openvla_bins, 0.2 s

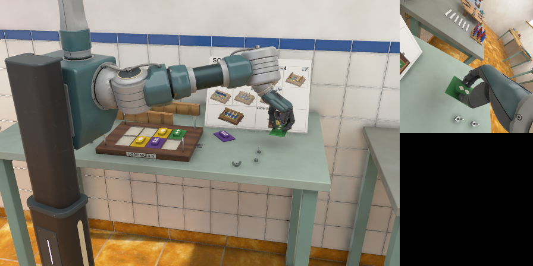R 289 -25 1432, 1 91 42, 92 15 -35, 21, tips 15 29 125, 24 65 125, 6 65 125, -10 41 59, -21 40 53. Base. Camera 669, -1 -91 -42

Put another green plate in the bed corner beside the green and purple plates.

86 122 126 127 124 125 17 128 128 128 128 128 128 128 128 128 128 128 127 128 128 127 128 128 128
